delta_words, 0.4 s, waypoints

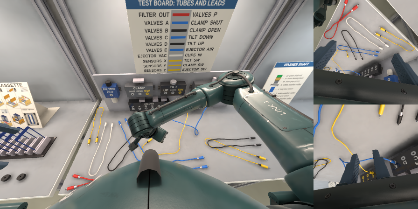R 10 442 256, 28 88 39, -82 1 57, 28. L -448 308 133, 32 92 21, -51 -2 86, 110. Base. Head -3 45. Camera 591, 0 71 71, 100 0 0

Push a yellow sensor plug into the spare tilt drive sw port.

R left 63 down 73 away 23 tipaway 5 cw 14 tipright 4 L up 1 tipaway 0 B500500500 E499500
